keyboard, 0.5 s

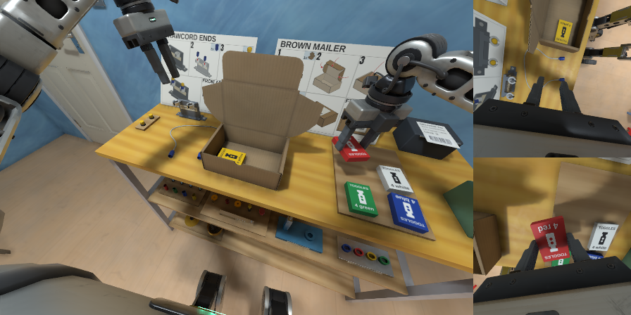R 310 293 320, 0 100 0, 100 0 5, 55. L -171 157 434, 23 97 -8, -33 0 -94, 32. Base. Head 12 47. Camera 395, 0 73 68, 100 0 0

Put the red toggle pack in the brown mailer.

R> a62 r13 s49 q30 x8
